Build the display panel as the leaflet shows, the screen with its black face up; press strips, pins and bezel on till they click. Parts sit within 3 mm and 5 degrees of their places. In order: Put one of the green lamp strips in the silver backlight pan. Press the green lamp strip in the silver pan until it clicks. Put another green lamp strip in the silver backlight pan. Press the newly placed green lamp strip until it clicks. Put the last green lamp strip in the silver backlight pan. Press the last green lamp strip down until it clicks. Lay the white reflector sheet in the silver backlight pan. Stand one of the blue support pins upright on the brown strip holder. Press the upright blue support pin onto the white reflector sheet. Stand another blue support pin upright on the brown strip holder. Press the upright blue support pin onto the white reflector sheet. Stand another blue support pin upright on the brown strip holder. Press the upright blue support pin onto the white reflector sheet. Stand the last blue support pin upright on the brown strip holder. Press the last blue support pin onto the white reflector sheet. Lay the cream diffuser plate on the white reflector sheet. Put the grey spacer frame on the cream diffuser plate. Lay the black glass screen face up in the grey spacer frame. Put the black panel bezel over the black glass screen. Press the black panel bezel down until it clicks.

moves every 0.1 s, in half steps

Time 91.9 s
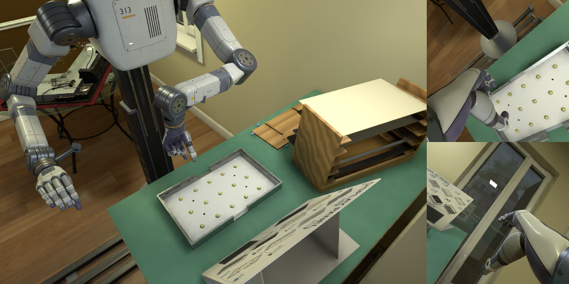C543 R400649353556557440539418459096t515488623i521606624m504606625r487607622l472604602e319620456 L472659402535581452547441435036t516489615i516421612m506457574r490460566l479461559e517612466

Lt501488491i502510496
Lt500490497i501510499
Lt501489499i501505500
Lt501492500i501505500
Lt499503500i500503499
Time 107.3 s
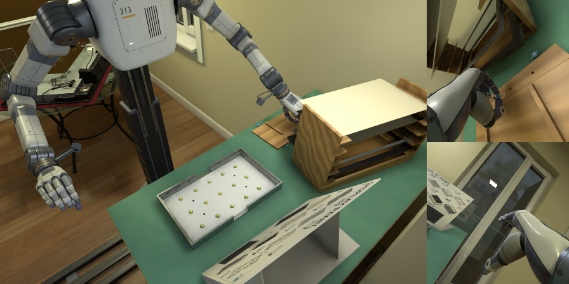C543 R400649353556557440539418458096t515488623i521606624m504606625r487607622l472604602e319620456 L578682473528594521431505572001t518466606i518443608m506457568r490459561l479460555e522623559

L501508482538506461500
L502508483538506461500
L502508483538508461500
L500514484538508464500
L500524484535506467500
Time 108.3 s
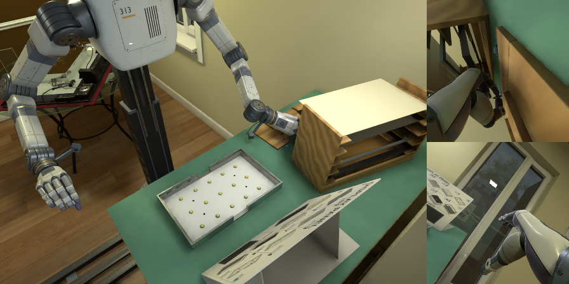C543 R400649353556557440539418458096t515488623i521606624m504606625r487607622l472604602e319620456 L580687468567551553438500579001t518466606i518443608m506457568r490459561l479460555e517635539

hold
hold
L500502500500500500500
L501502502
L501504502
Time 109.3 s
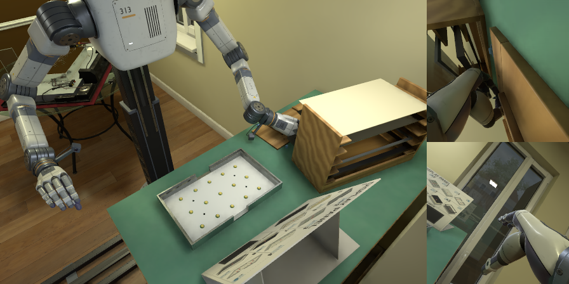C543 R400649353556557440539418459096t515488623i521606624m504606625r487607622l472604602e319620456 L580689468567551553438500579001t518466606i518443608m506457568r490459561l479460555e517635539

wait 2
Li500501499
Lt501500500i500501500
Lt500502500i500498500
Lt500505501i500496500
Lt499508501i499492499m500500502r500500501l500500501
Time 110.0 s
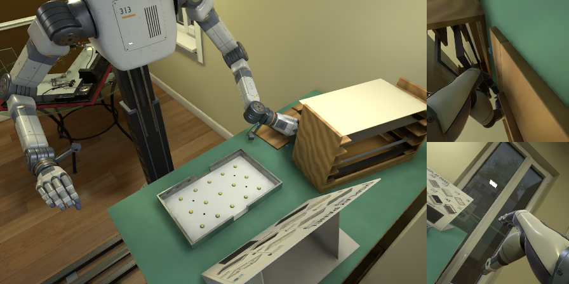C543 R400649353556557440539418459096t515488623i521606624m504606625r487607622l472604602e319620456 L580689468567551553438500579006t518469606i518440608m506457568r490459561l479460555e517635539

Lt499506501r500500502l500501502
Lt499503500m500500504r500501503l500501503
Lt500498499i500499500m500500504r500501503
L500500500497500505500l500500502
L500500500487500516500r500500502l500500502
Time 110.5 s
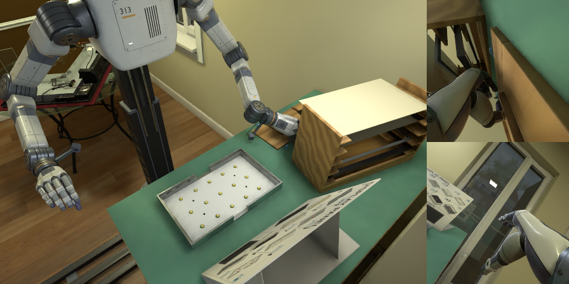C543 R400649353556557440539418458096t515488623i521606624m504606625r487607622l472604602e319620456 L580689468566554552438500579011t517472606i518435608m506457573r491460565l478461558e517635539

L501498502479500528500
L503498503474500534500m500500501
L503496503469500541500
L503498503464500544500
L503498503462500546500
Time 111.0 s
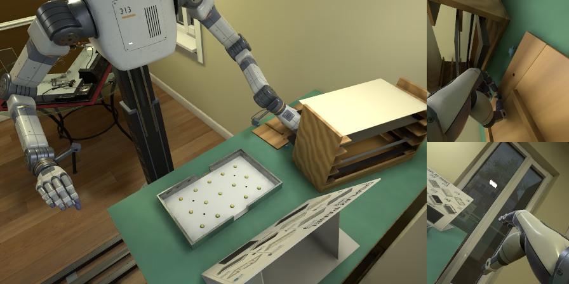C543 R400649353556557440539418459096t515488623i521606624m504606625r487607622l472604602e319620456 L579690468543584534438500579011t517471606i518435608m506457574r491460566l478461560e521630548

L504498502462500546500
L504500502465500546500
L504502502467500545500
L501502502470500539500e527460524
L501502502472500533500
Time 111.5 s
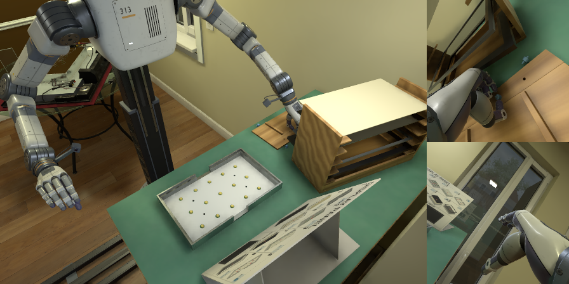C543 R400649353556557440539418459096t515488623i521606624m504606625r487607622l472604602e319620456 L578691467508599507439500579011t517471606i518435608m506457574r491460566l478461560e527621556

L500500500480500523500
L500500500
hold
L500500500498500501500
hold
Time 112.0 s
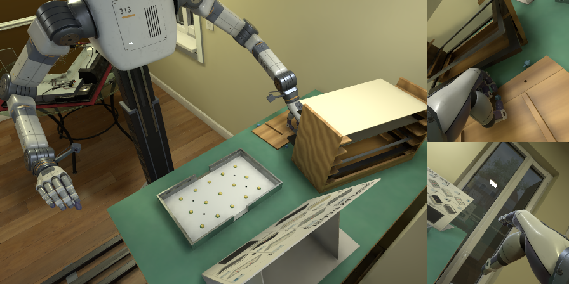C543 R400649353556557440539418458096t515488623i521606624m504606625r487607622l472604602e319620456 L578691467500600500439500579011t517471606i518435608m506457574r491460566l478461560e529617557

hold
L501500502
L503500503
hold
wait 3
L500498497
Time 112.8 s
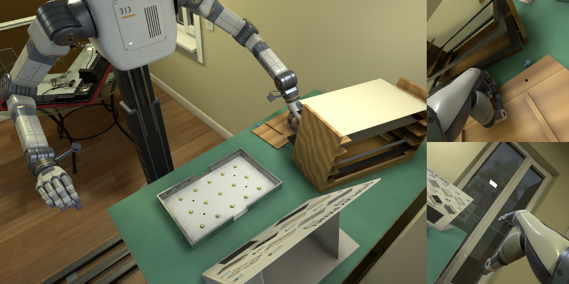C543 R400649353556557440539418459096t515488623i521606624m504606625r487607622l472604602e319620456 L579691468500600500439500579011t517471606i518435608m506457574r491460566l478461560e529617557

hold
hold
hold
Lt500495500i500505500
hold
Li500505500
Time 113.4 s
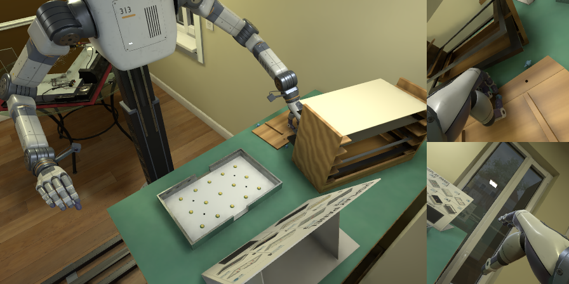C543 R400649353556557440539418459096t515488623i521606624m504606625r487607622l472604602e319620456 L579690467500600500439500579005t517467606i518439608m506457574r491460566l478461560e529617557

Li501505500
Li501505500
Lt500504500i501505500
Li500503500
Lt500498499i500501499m500500499l501500499
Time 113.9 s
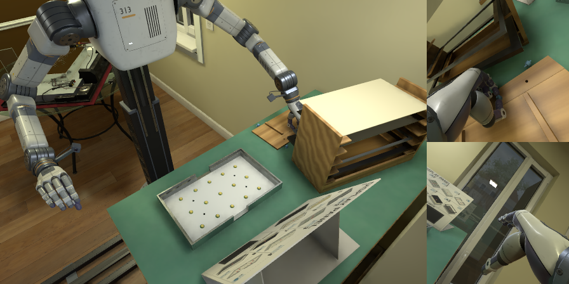C543 R400649353556557440539418459096t515488623i521606624m504606625r487607622l472604602e319620456 L579690467500600500439500579004t517469606i519444608m506457574r491460566l478461560e529617557

Lt500495499i500502498m500500497r500500497l501500497
hold
Lt501496499i501503498m500500497r500500497l500500497
Li501504498m500500497r500500497l500500498
Lm500500497l500500498
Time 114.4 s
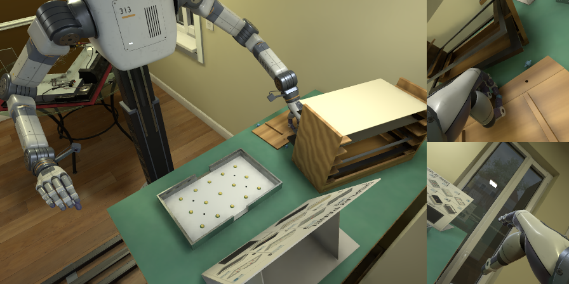C543 R400649353556557440539418459096t515488623i521606624m504606625r487607622l472604602e319620456 L579690467500600500439500579001t518466606i519444608m507457570r491460562l479461556e529617557

Lt500497499m500500497r499500497l500499498
Lm500500497l500499498
hold
Lm500499498r500499499l500499498
Ll500499499
Lm500499500r500498500l500500501
Lm500500502r500499501
Lr500499502l501501502
Lm500501502r500500502
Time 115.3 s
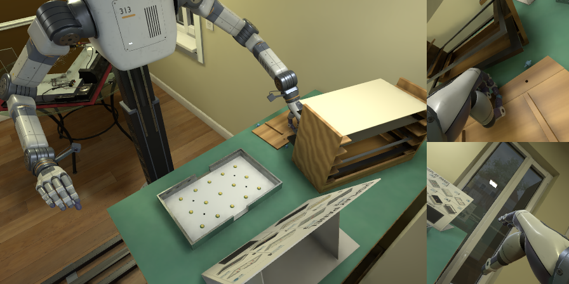C543 R400649353556557440539418459096t515488623i521606624m504606625r487607622l472604602e319620456 L579690467500600500439500579002t518466606i519444608m507456567r490459560l479460554e529617557

hold
hold
L500498500
L500496500
L500490500
L500486503t500496498i501505498
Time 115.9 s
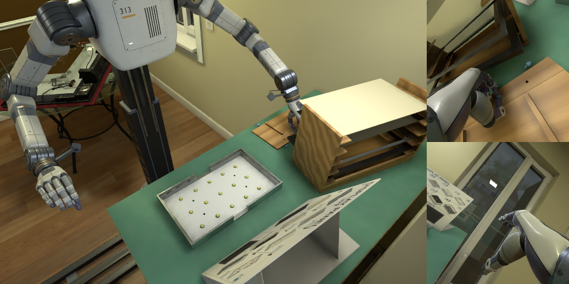C543 R400649353556557440539418459096t515488623i521606624m504606625r487607622l472604602e319620456 L579689467500600500439500579001t518466606i519444608m507457568r490459561l479460555e530617558

L492486509t500495498i501506498m500499499r500500498l500499499
L484490518m500500497l500499498
L478492523r500499497
L478492523m500500497r500499497l500499498
L476494524
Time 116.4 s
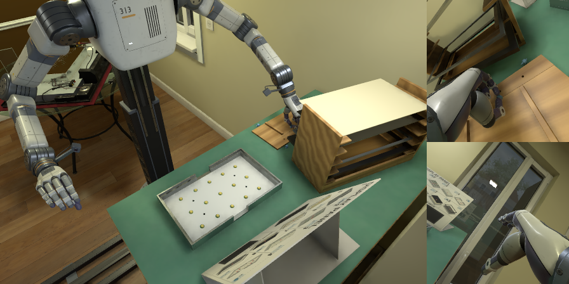C543 R400649353556557440539418459096t515488623i521606624m504606625r487607622l472604602e319620456 L574686472500600500439500579001t517466607i519444609m507456565r490458557l478459552e529613563

L475492520
L471478503m500499499r499499499l500500499
L464464478
L453466451
L443476433
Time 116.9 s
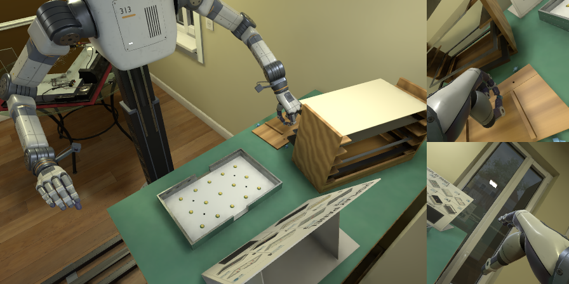C543 R400649353556557440539418459096t515488623i521606624m504606625r487607622l472604602e319620456 L565680468500600500439500579002t517466607i519444609m507455563r489457556l478458551e527613566

L436488420501502502500
L434492417
L432496416500502500500
L432498419
L432496416
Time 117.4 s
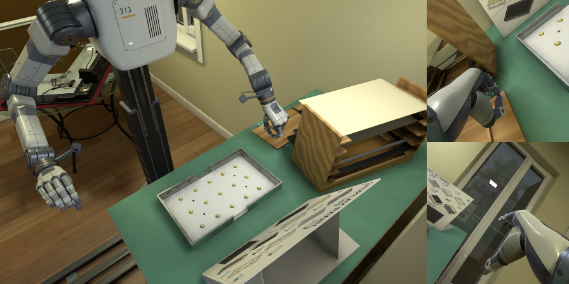C543 R400649353556557440539418458096t515488623i521606624m504606625r487607622l472604602e319620456 L548679447500600500440500580002t517466607i519444609m507455563r489457556l478458551e522628551

L432496416500502500500
L432496416
L432498419
L432496419e475530418
L434496417
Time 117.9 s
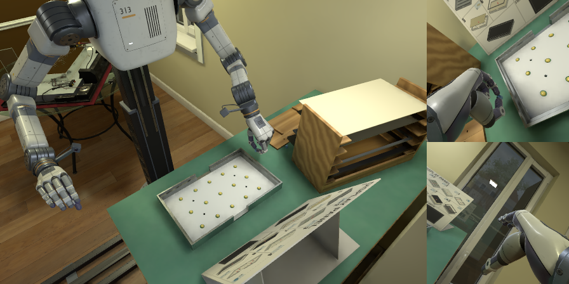C543 R400649353556557440539418458096t515488623i521606624m504606625r487607622l472604602e319620456 L530678426500600500440500580002t517466607i519444609m507455563r489457556l478458551e515638530

L439498418
L448504419500502500500
L464510424
L480516431
L493522437
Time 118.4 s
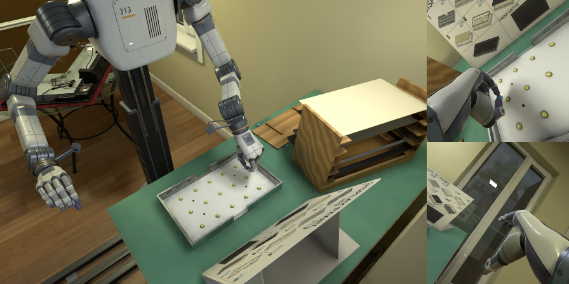C543 R400649353556557440539418458096t515488623i521606624m504606625r487607622l472604602e319620456 L520680406500600501441500581002t517466607i519444609m507455563r489457556l478458551e508641510

L499522442t501494497i501507496m500500499
L500524449t501493496i501508495
L500526459t501491495i501509494
L498524476t501490495
L498518491t501491496r500500499
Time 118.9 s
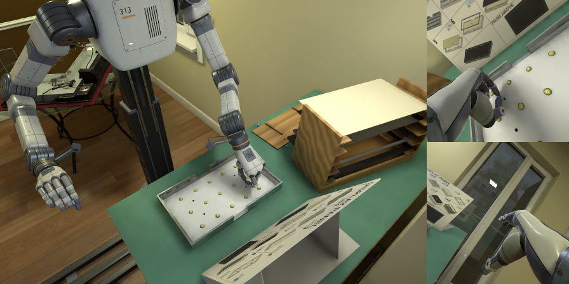C543 R400649353556557440539418458096t515488623i521606624m504606625r487607622l472604602e319620456 L520686396500600500441500581001t518466607i518444609m507455562r489457556l478458551e505640499

L500510500t500495497i501505496
hold
hold
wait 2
L500502500
L500504500
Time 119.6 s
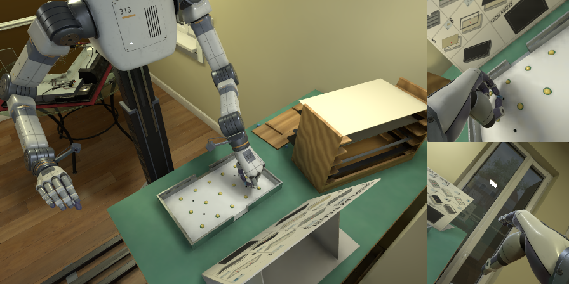C543 R400649353556557440539418458096t515488623i521606624m504606625r487607622l472604602e319620456 L520687396500600500441500581002t517466606i519444608m507455562r490457556l478458551e505640499

L502506499
L503508500
L503508500
L502506499
L500504500
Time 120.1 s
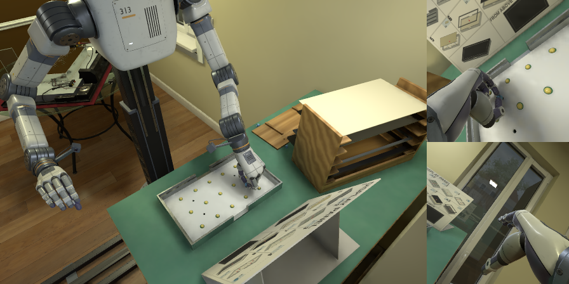C543 R400649353556557440539418459096t515488623i521606624m504606625r487607622l472604602e319620456 L521689396500600500441500581001t517466606i519444608m507455562r490457556l478458551e505640499

L500504500t501494498i502507497
Lt500495498i501506497
hold
L500504500t501494497i501507496
Lt501493497
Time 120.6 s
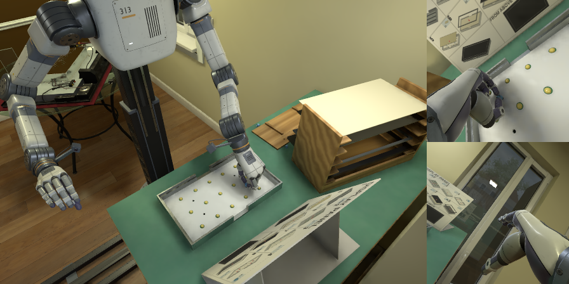C543 R400649353556557440539418459096t515488623i521606624m504606625r487607622l472604602e319620456 L521689396500600500441500581002t517466606i519444608m507455562r490457556l478458551e505641499

Lt501492496i502509495
Lt502487493i502513492m500500501
L502506499t502482489i503517488
L502510499
L502512499t503481489i504518488
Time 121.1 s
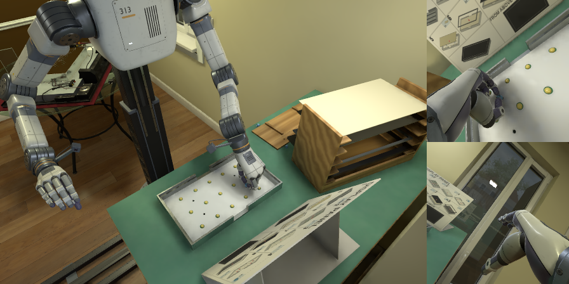C543 R400649354556557440539418459096t515488623i521606624m504606625r487607622l472604602e319620456 L521689396500600500441500581001t517466606i519444608m507455563r490457556l478458551e505640499

L502516499m500500499
L503518500
L501520502
L501522502
L501524502
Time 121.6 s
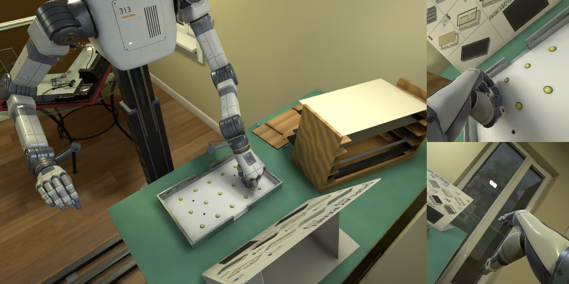C543 R400649354556557440539418459096t515488623i521606624m504606625r487607622l472604602e319620456 L521690396500600499441501581001t518466606i518444608m507455562r490457556l478458551e504641499

hold
hold
hold
L500512500t501490495i502510495
L500504500500500500500t500499500i500501500
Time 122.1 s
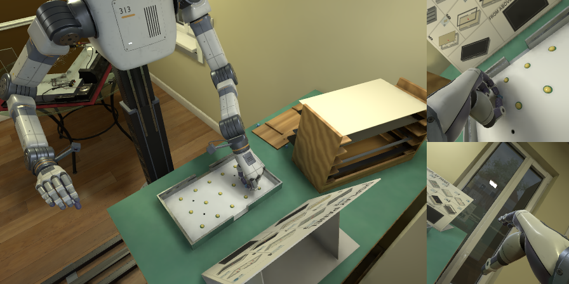C543 R400649354556557440539418459096t515488623i521606624m504606625r487607622l472604602e319620456 L521690396500600499441501581001t519466606i519444608m507455562r490457556l478458551e504641499

L500502500t500502500i500498500
Lt500505500i499495500
L500500500t499510500i498487500m500501503r500501502l500501501
L497494500t499509501m500501507r501503503l500500503
L499488498t499504500m500502507r500502506l500501503
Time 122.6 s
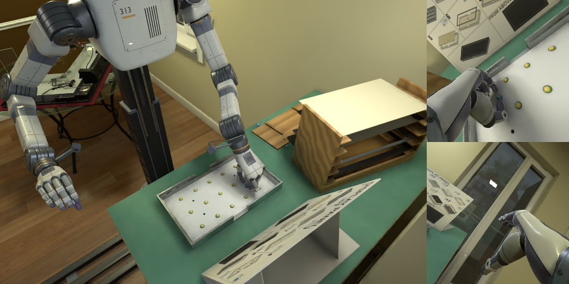C543 R400649353556557440539418459096t515488623i521606624m504606625r487607622l472604602e319620456 L521690396500600499441501581015t518475606i517433608m507456566r490459557l478459552e504641500

L500486500i500498500m500501507r500501504l501502506
L498484507500498500500m500500505e508498507
L494480515500496500500r500500502l500500503e508500514
L487474526500494500500m500499502r500500502l501500502e512502521
L483468529497492500500r500500502e507504528
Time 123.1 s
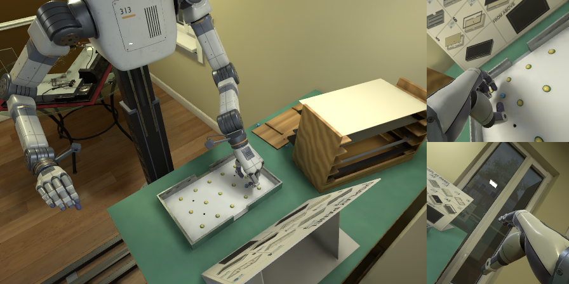C543 R400649353556557440539418459096t515488623i521606624m504606625r487607622l472604602e319620456 L519685399500600499439501579016t517475606i517431608m507457573r490460563l478460558e506641502

L479464535497492500500r500500502l501500501
L483464539498488501500r500500502l500500501
L502468547498476501500r500500502
L524476555494464502500
L539486558493454501500
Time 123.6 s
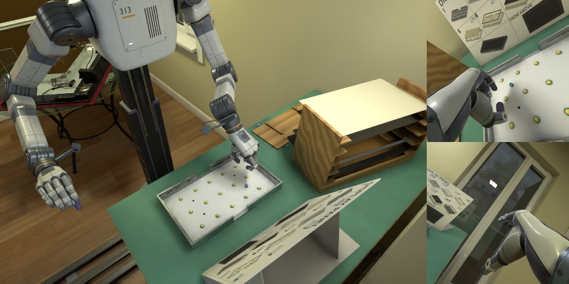C543 R400649353556557440539418458096t515488623i521606624m504606625r487607622l472604602e319620456 L518677410500600495426503567017t517475606i517431608m507456574r490460566l479461560e504643511

L546492558493452501500
L547494555493450503500
L548496556493450503500e484508525
L548498556491450502500e485506523
L548500556493450501500e482506519
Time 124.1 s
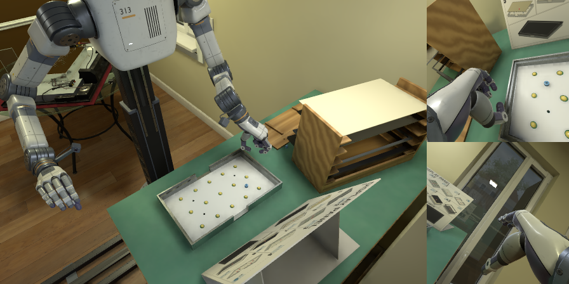C543 R400649353556557440539418458096t515488623i521606624m504606625r487607622l472604602e319620456 L531675424502599488404505529017t517475606i517431608m507456574r490460566l479461560e499646519

L548502556493450501500e478506515
L548506556493450501500e479506512
L549508555491450502500e482506509
L549512555491450502500e482506507
L549514558493450501500e492502506
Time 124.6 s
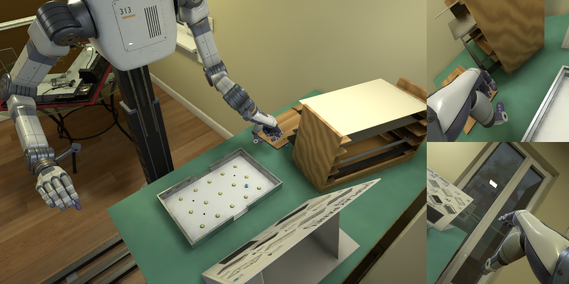C543 R400649353556557440539418459096t515488623i521606624m504606625r487607622l472604602e319620456 L543677438506598482401504485017t517475606i517431608m507456574r490460566l479461560e494647522

L548516556494450502500e499500506
L551518554493450501500
L552520545493454501500
L547526524496470501500
L544528498498486501500
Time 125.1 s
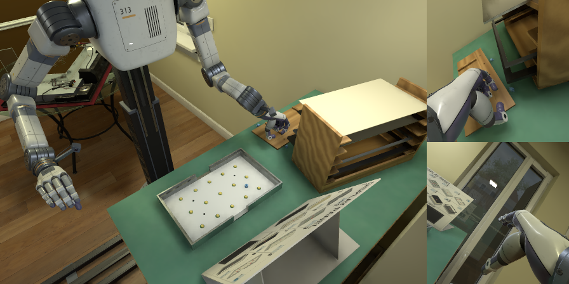C543 R400649353556557440539418459096t515488623i521606624m504606625r487607622l472604602e319620456 L556682450512597480414500448017t517475606i517431608m507456574r490460566l479461560e493648522

L539530481
L535528480
L526524484
L518516488
L508508494
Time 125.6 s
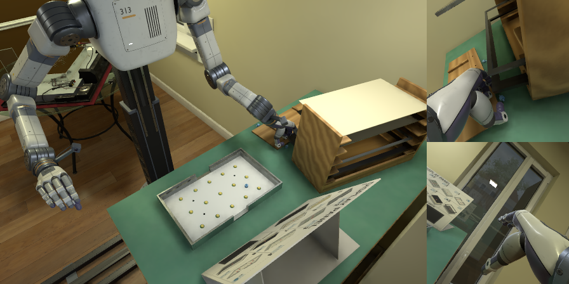C543 R400649353556557440539418458096t515488623i521606624m504606625r487607622l472604602e319620456 L564688446512597480415500447017t517475606i517431608m507456574r490460566l479461560e497646516

L503502497
hold
hold
L501506502
L501512502499498498500e504498505
L501516502
